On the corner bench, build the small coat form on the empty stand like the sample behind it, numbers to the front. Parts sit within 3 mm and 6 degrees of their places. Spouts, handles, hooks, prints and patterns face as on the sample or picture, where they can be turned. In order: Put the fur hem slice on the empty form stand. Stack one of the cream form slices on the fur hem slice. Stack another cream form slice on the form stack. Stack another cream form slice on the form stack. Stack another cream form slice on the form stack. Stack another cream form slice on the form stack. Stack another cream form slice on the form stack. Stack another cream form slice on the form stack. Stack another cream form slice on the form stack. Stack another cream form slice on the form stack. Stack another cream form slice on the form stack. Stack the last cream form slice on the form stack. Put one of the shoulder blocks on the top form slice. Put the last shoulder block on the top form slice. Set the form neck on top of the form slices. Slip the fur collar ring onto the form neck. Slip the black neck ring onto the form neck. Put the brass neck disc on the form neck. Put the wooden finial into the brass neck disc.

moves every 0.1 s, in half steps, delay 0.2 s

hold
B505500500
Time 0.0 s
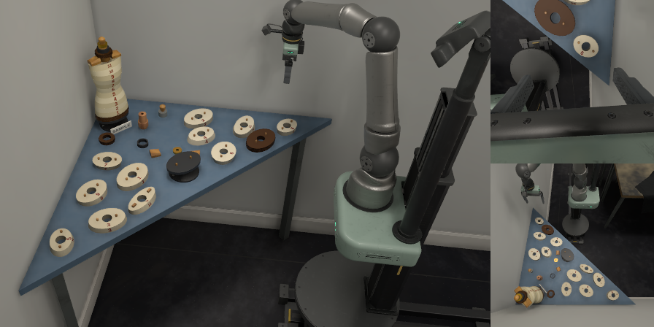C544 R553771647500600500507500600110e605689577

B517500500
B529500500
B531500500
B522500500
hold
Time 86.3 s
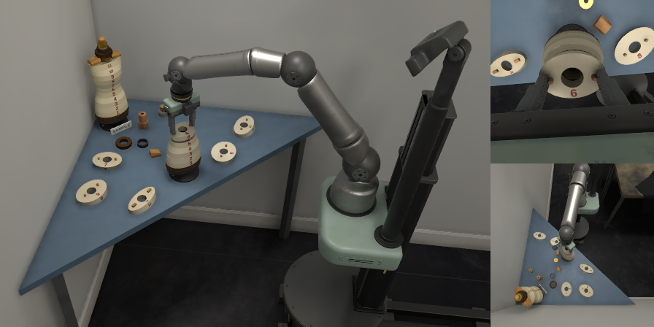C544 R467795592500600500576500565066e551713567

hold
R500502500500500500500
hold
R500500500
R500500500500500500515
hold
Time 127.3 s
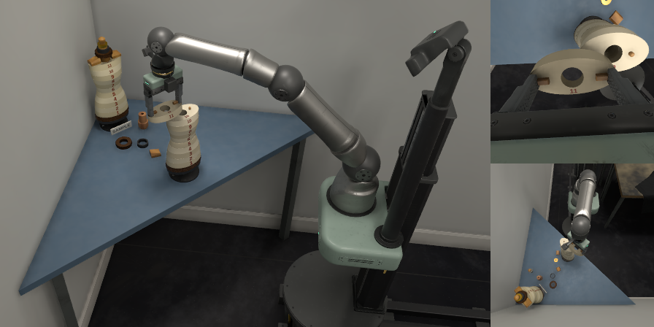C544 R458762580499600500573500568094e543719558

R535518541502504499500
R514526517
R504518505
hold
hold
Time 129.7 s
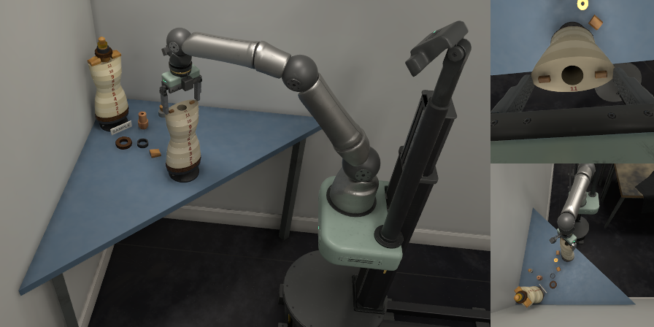C544 R467769592500600500576500565109e552711560

R478498537495462519500
R475504542494452522494
R474508548497448525500
R471508548499450528494
R474506548502450529500
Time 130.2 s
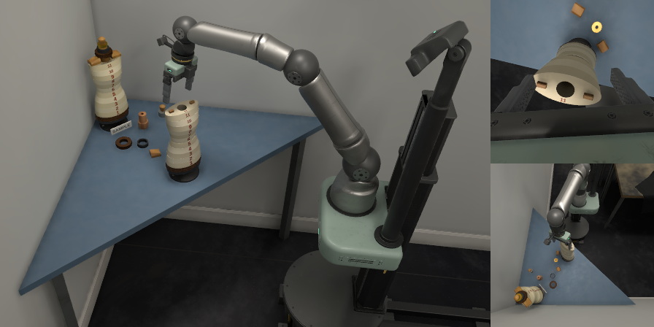C544 R463766600487599495553511584103e553711567

R474506548505450529494
R473508547506452531500
R473508547509454531494
R474514541509456528500
R474524535511462527494
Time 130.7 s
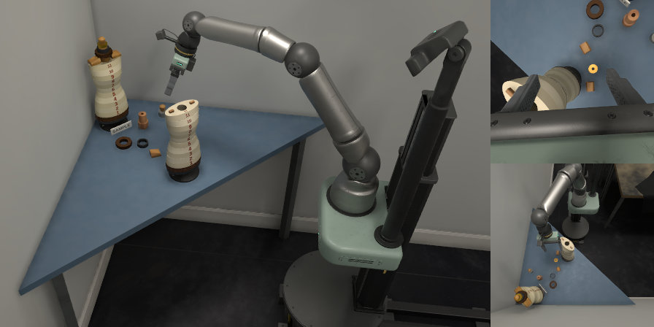C544 R454769615463592485499516599085e555713578

R475536527510468523500
R478544517508474519494
R479560509507482515500
R482570499506488511494
R481584489503492508500
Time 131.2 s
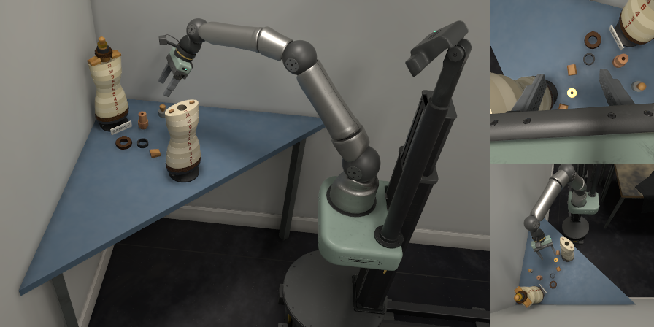C544 R448778622450584478466504594073e554717588

R479594483501496504494
R481598479
R483598478500500500494
R483600478e467534503
R483600478500500500494e465538504
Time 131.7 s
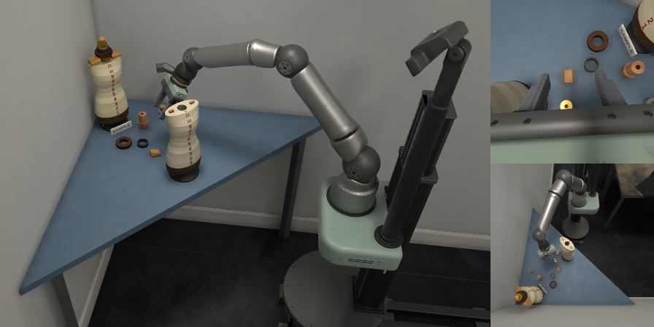C544 R442803618447582477461500592055e549723592

R482594481
R485582484500502500497
R489564486
R494544489
R496522495
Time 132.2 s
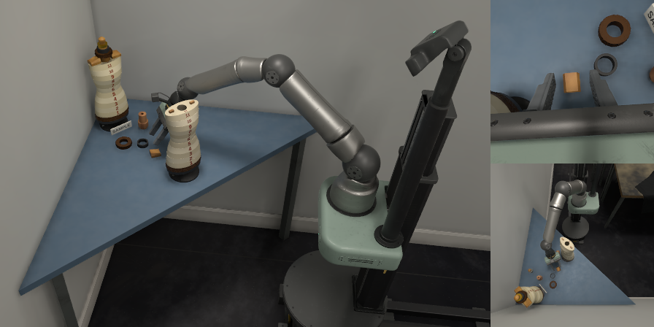C544 R438828613447582477461501592046e541733594

hold
hold
hold
R500520500
R500540500
R500546500
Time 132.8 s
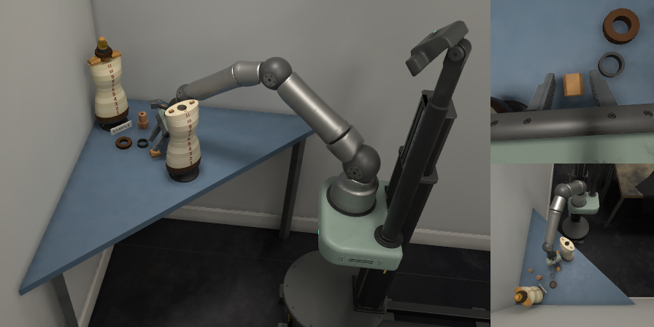C544 R437832612447582477461500592046e539736595

R500538500
R500522500
hold
hold
R500500500
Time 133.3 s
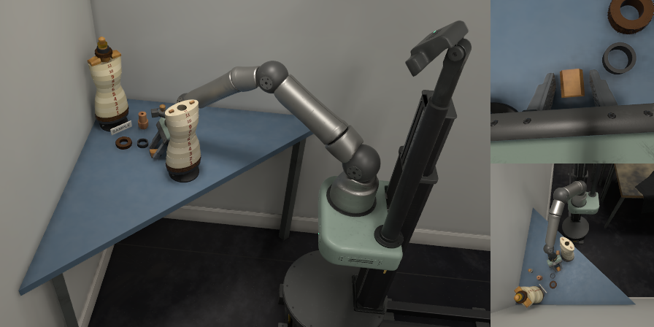C544 R437842612447582477461500592046e537742598

R500500500500498500495
hold
R500500500500500500495
hold
R500500500500500500495
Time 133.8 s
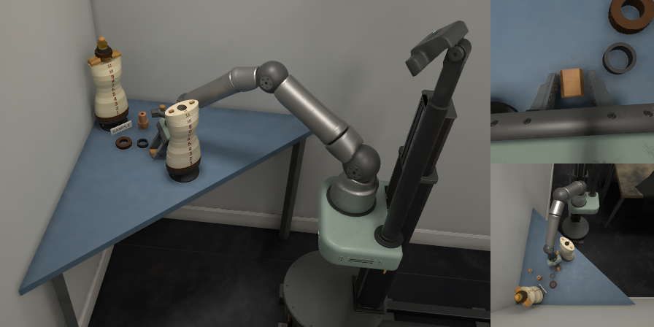C544 R437842612447582477461500592036e537742598

hold
R500500500500500500495
hold
R500500500500500500495
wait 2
R501478502
R502454503
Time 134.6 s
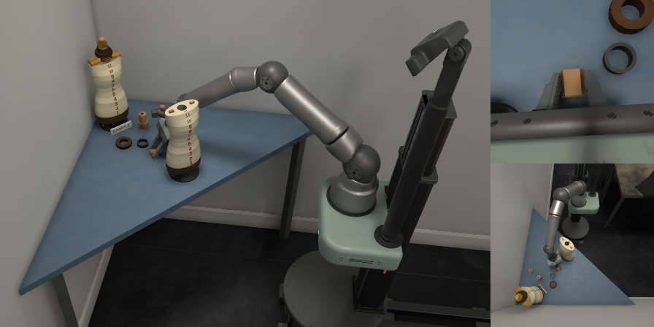C544 R437842612447582477461500592031e537742598

R506430511502496499500
R506414518502494499500
R510400525500492500500
R511396527500490500500
R511396527500490500500
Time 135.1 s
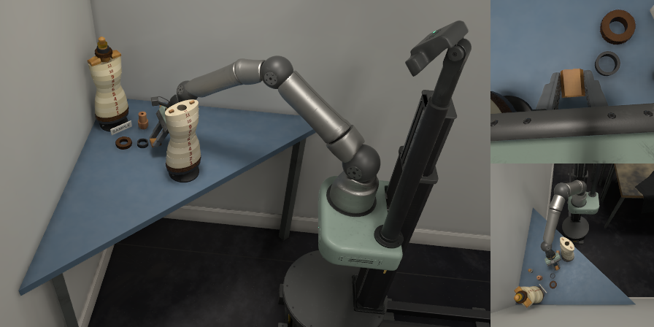C544 R438827614448582477459500591031e541735596

R510394525500492500500
R511396527499492498500
R514398525499490498500
R518404514500490500500
R526412500500492500500e521474488
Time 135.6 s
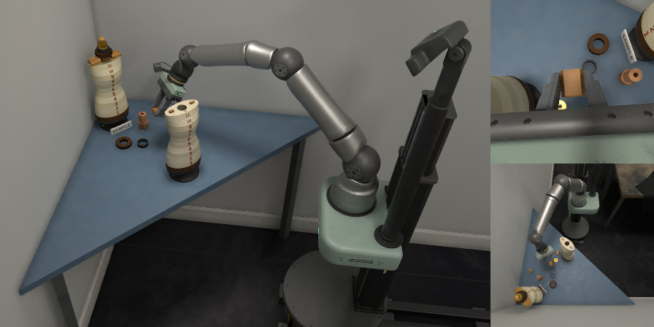C544 R441798622451582472451500587031e547727596

R536422487500492500500e526466482
R543430474498490501500
R552440459498490501500
R558450447500492500500
R566456436500492500500
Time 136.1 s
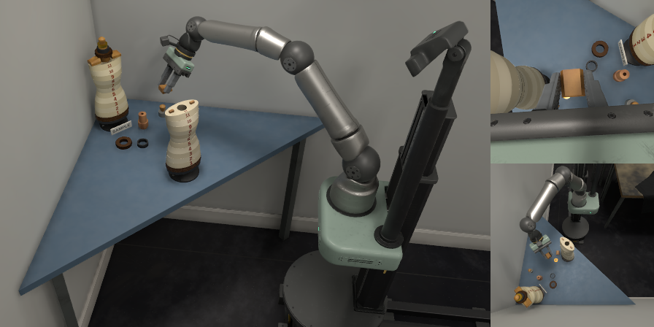C544 R450775620453582468444500583031e554719592

R572462429499490498500
R570468430499490498500
R560478438500492500500
R539498459
R516516482499496498500
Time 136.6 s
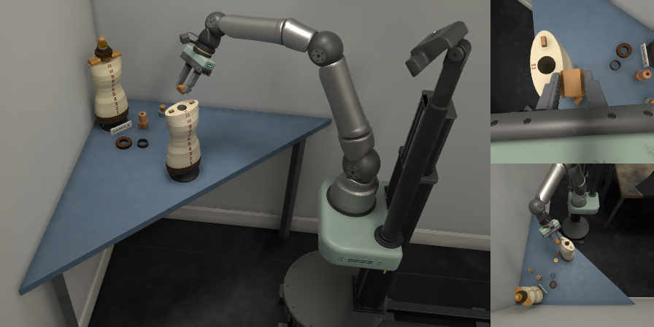C544 R466764605455582464438500578031e572703580

R504516495499498498500
hold
hold
hold
R500514500
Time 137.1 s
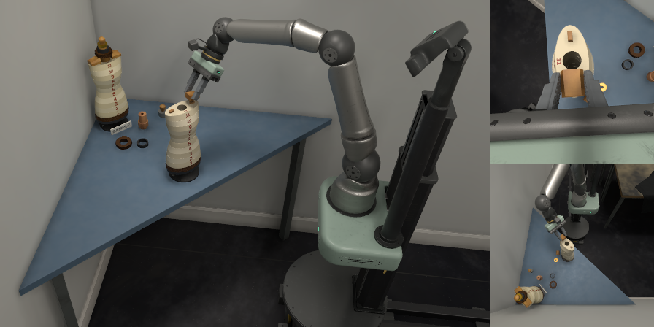C544 R473764597456582462435500576031e577700577

R499530498
R499530498
R500522500
R501512502
hold
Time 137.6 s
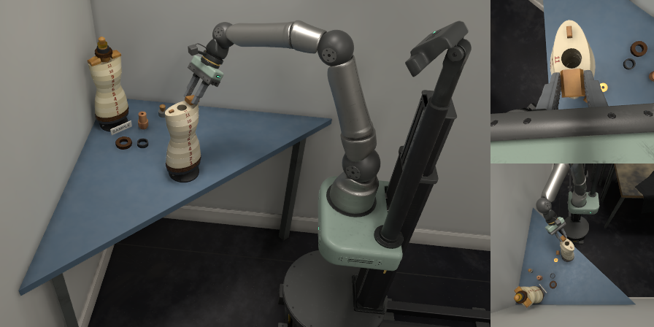C544 R473769597456582462435500576031e577701577

hold
R500500500500500500515
hold
hold
R500498500
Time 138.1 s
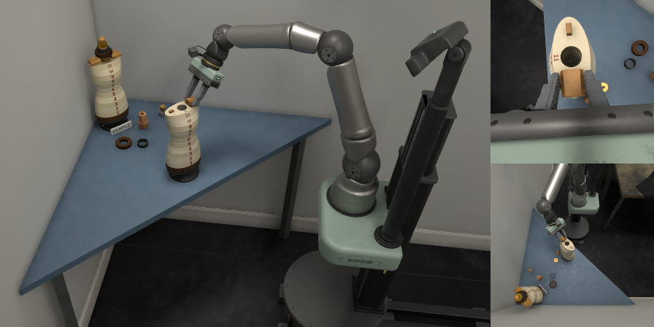C544 R473770597456582462435501576045e576701578

hold
hold
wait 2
R500478500
R501462502
R509478508504494499500
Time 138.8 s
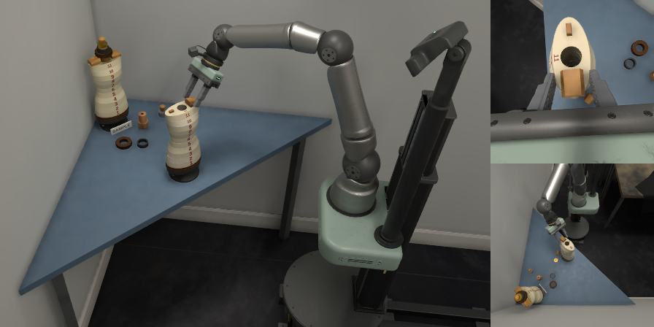C544 R473770597456582462435500576046e576701578

R518510516509488498500
R531550529512480496500
R539580538516474495500
R542594541516470495500
R539594538516468495500
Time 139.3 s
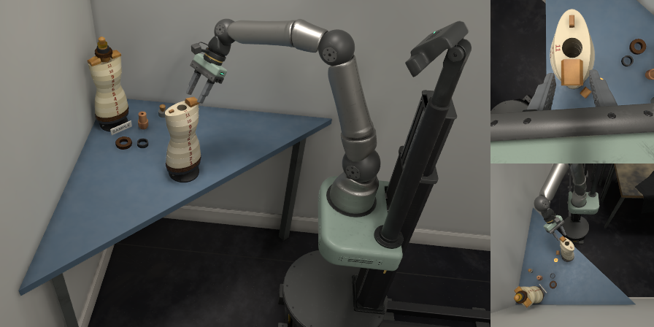C544 R477770601461585464429497570046e577701578

R530596535515468493500
R517596528515468493503
R504598522514468492500
R492598516514468492500
R479598509511466491500
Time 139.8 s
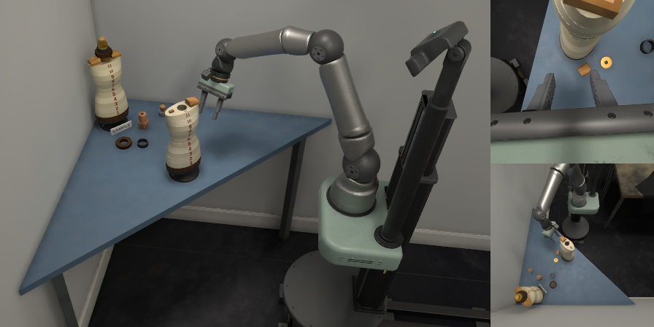C544 R486796611476591467411493544049e570706586

R468596502509466493500
R463592498509470493500
R462584497508472494500
R470564498506478495500
R482544499503484498500
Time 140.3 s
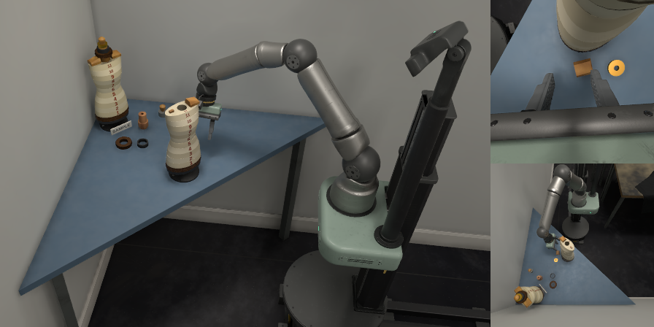C544 R480823613493596472401497514049e553721594

R490522500502492499500
hold
hold
hold
R502518499
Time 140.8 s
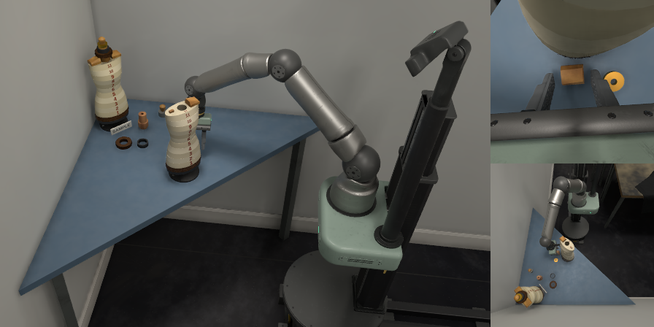C544 R475834613500597474400500501049e545730596

R502536499e487514500
R500542500
R499536498
R500520500
R500506500
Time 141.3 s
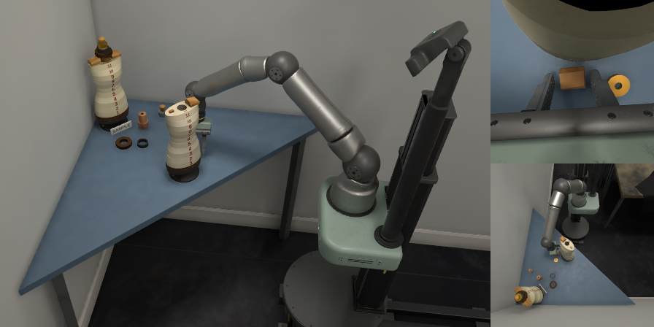C544 R475840612500597474400500501049e543732596

hold
hold
R501500502500500500495
hold
R500500500500500500495
hold
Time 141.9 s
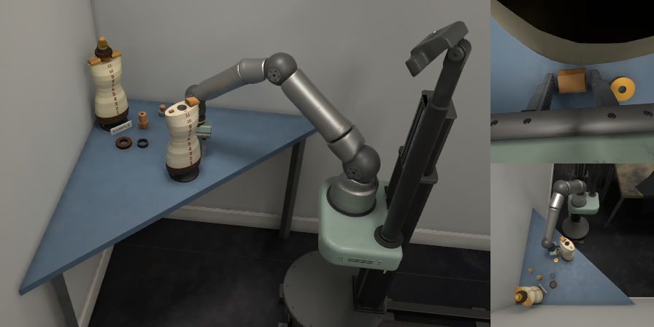C544 R475843613500597474400500501044e543733597

R500500500500500500495
hold
R500500500500500500495
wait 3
R498480501
R497456502500498500500
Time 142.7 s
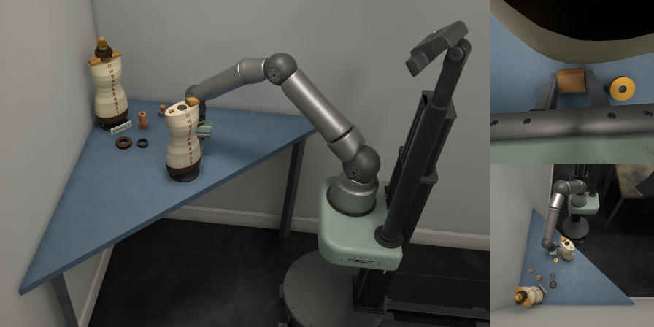C544 R475843613500597474400500501035e543733597

R488434507500494500500
R479420512500490500500
R472410517500488500500
R469404519500488500500
R469404519502488499500
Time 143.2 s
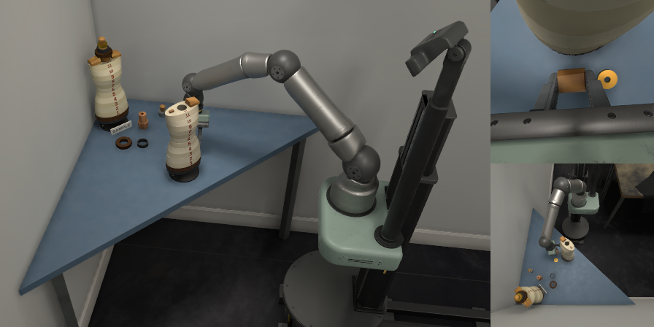C544 R473829614501597474400500497035e545730595

R469404519502486499500
R468402517500486500500
R469404519500486500500
R472404517500486500500
R481410512500488500500
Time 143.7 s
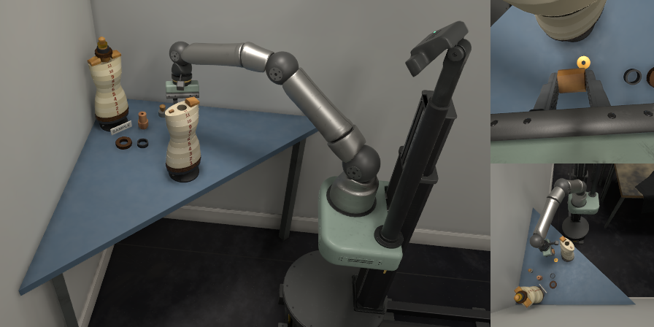C544 R464802620504597476401500484035e543732595

R501420502500488500500
R521428491500486500500
R529432488500486500500
R529436488500486500500
R527442486500486500500
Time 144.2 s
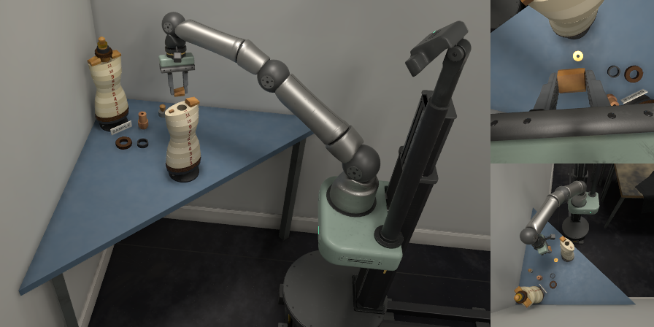C544 R462778621507597477404500472035e538738596

R528446483500488500500
R521456481499488498500
R513464477499486498500
R505474471500486500500
R501480466500486500500
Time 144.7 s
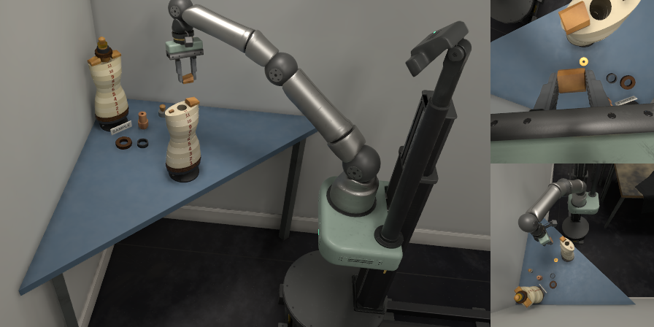C544 R470762617510597478408500460035e542731593

R494490459500486500500
R486498455499488498500
R482502448499488498500
R477508442499486498500
R476510437498486501500
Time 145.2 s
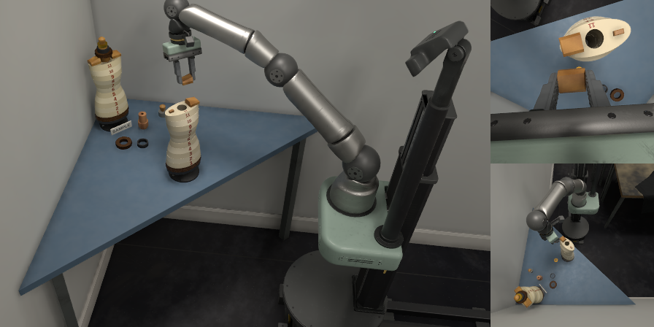C544 R469758607513597479415500448035e541729588

R475512436498488501500
R478512439500488500500
R480516445500490500500
R486522465499494498500
R491524485
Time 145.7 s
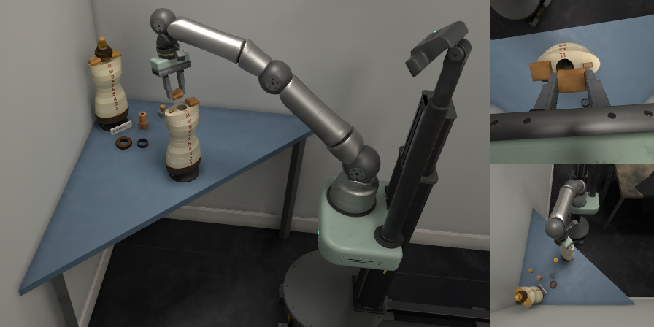C544 R463760590516597480422500438035e537730580

R495516496498498501500
R499504498
hold
hold
R500516500
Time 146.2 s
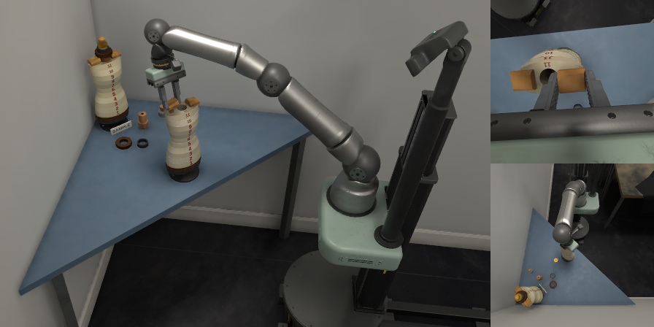C544 R460765585517597480424499435035e536731578

R500530500
R500530500
R501520502
R501510502
hold
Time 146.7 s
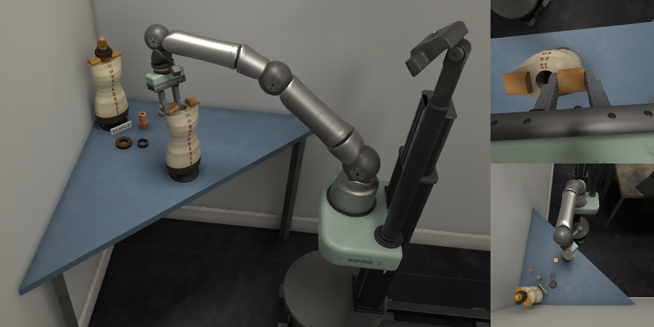C544 R460770585517596480424500435035e538729579

hold
R500500500502500499515
hold
hold
R498498501
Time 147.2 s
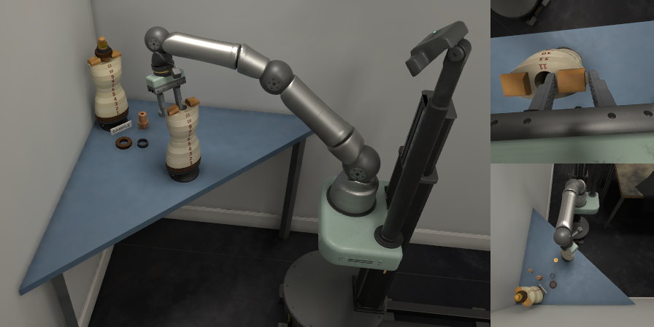C544 R460771585517597480424500435050e538729579

hold
hold
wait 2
R500480500
R501460502
R497462510501508502500
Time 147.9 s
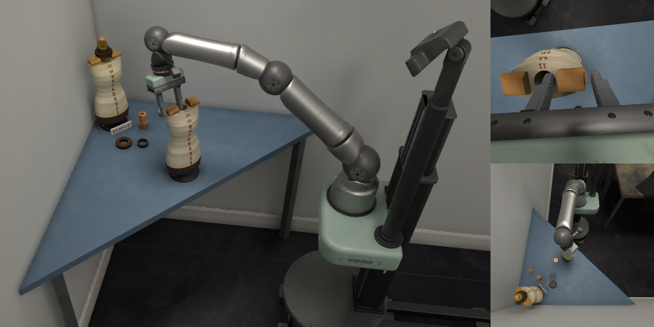C544 R460771585517597481424500435050e538729579

R494476522506520501500
R487494538510536503500
R480510549512548506500
R472528555512554506500
R465540555511556507500
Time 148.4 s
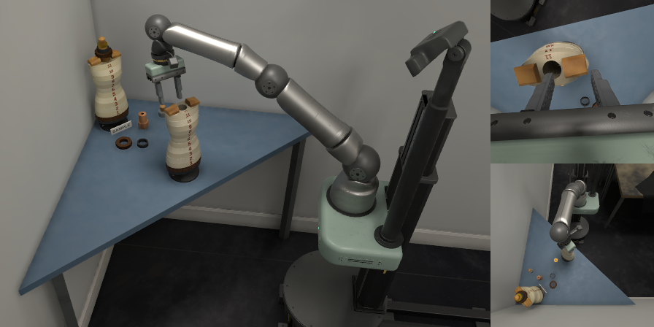C544 R459763590513598482415502448050e535733579

R459548555509558508500
R461548551509556508500
R461550551506556508500
R462552552505556509500
R465552553504556512500
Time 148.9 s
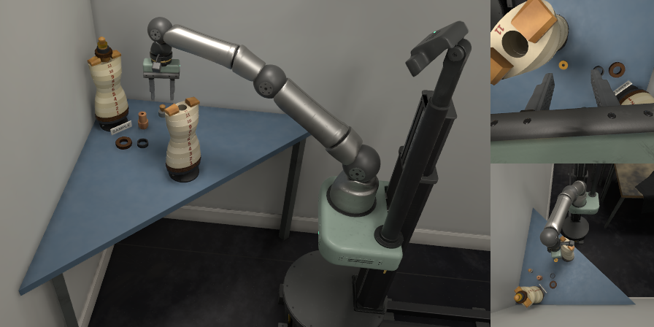C544 R449774605498599489400498499050e534737584

R468552547501556512500
R471552548500558513500
R470554549498556514500
R470552549497556515500
R470554549494556515500
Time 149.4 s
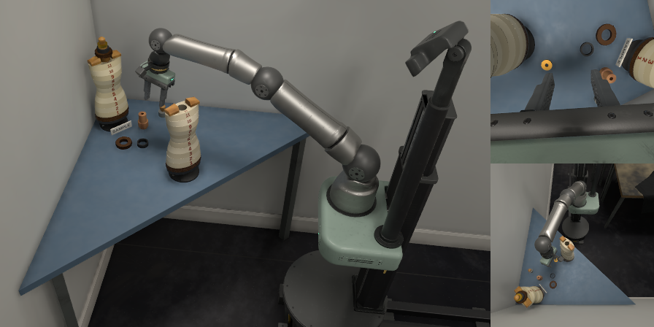C544 R440789619484599496415488551050e533741588

R471552548492556516500
R471552548492554516500
R470552549491554517500
R470554549489554519500
R470552549486552518500
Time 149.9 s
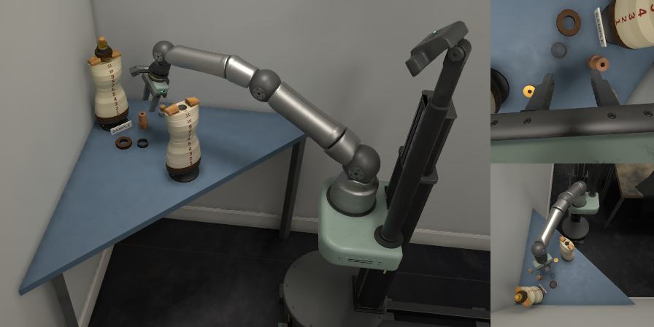C544 R432804632470595503455483588050e531746592

R471552548486552518500
R472550545486548518500
R475542540486542518500
R482534532488532514500
R486524521490522510500
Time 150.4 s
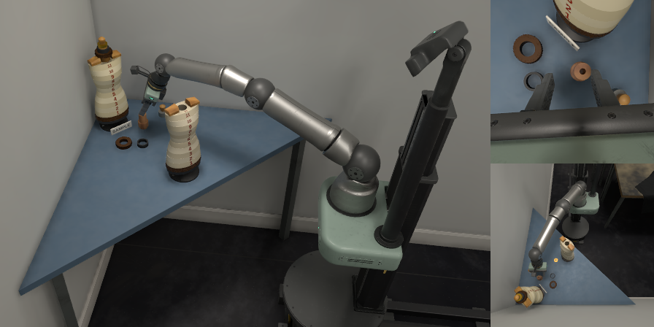C544 R424818646457590510506492600050e528759597

R493512511496512505500
hold
hold
hold
R500518500
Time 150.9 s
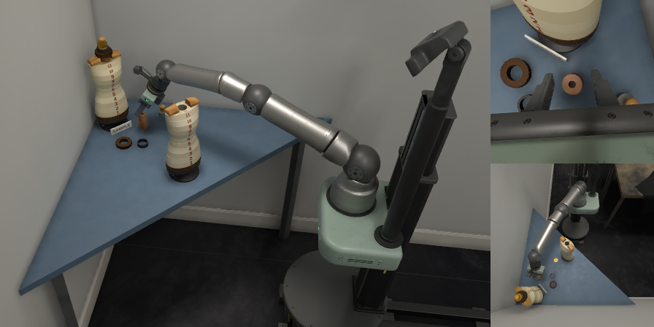C544 R421824651452587512524500597050e527765599

R500536500
R500544500
R500536500
R500520500
R500506500
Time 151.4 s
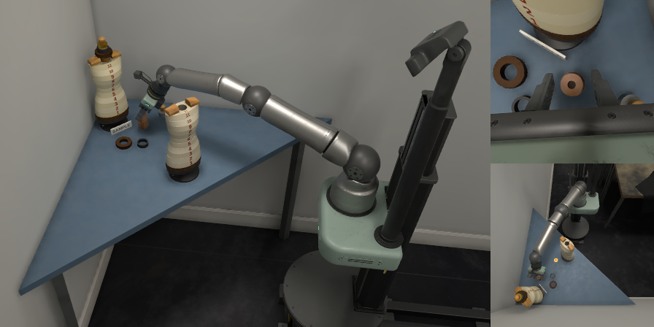C544 R421830651452587512524500597050e527767599

R500500500
hold
R500500500500500500495
hold
R500500500500500500495
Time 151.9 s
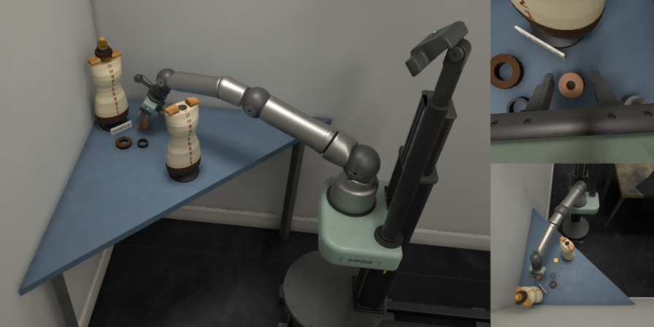C544 R420833651452587512524500597050e527768599

R500500500500500500495
R500500500500500500495
R500500500500500500495
R500500500500500500495
R500500500500500500495
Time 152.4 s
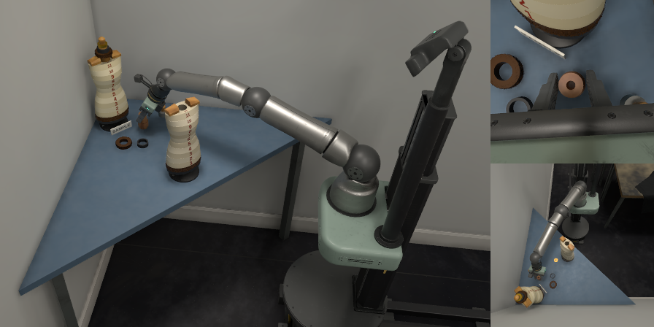C544 R420833651452587512524500597035e527768599

R500500500500500500495
R500500500500500500495
hold
R500500500500500500495
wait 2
R502480499
R504458495
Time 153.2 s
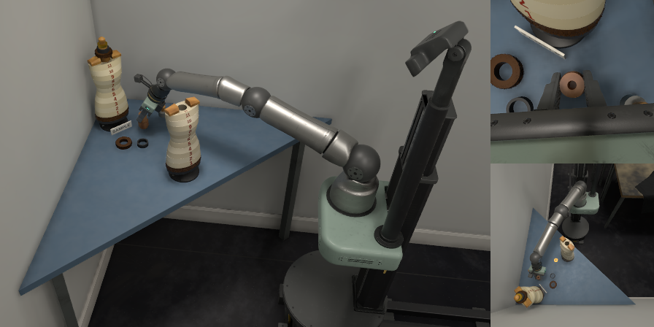C544 R420833651452587512524500597029e527768599

R512442483e508438478
R522436470e515410468
R531422458e526394462
R536418455e533396461
R537418453e538408461
